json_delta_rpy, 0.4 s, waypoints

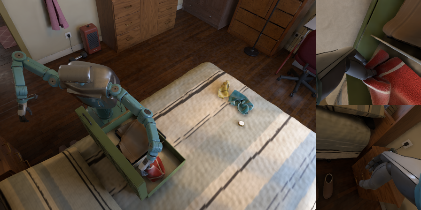R 468 -369 91, -7 0 -100, 100 2 -7, 42, tips 15 18 124, 21 75 126, 4 75 125. L 690 589 69, 19 26 -95, -73 68 4, 2, tips 20 -33 125, 17 -52 126, 4 -49 124. Base. Camera 1146 650 1409, -61 -5 -79, -18 98 7

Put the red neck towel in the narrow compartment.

{"right": {"position": {"x": -0.1, "y": -0.1, "z": -0.2}, "grip": 0.44, "thumb": {"thumb_x": 0.0, "thumb_y": -0.7, "thumb_z": -0.1}, "index": {"index_x": 0.0, "index_y": -0.1, "index_z": 0.0}, "middle": {"middle_x": 0.0, "middle_y": 0.1, "middle_z": 0.0}}, "left": {"position": {"x": 5.3, "y": -6.1, "z": -7.3}, "rotation": {"roll": 0.7, "pitch": 0.4, "yaw": -1.2}, "grip": 0.00, "thumb": {"thumb_x": -2.3, "thumb_y": -20.9, "thumb_z": -7.3}, "index": {"index_x": 1.9, "index_y": 14.9, "index_z": -6.0}, "middle": {"middle_x": 0.3, "middle_y": 4.3, "middle_z": -2.1}}, "base": {"forward": -0.1, "left": 0.1, "turn_left": 0.0}}
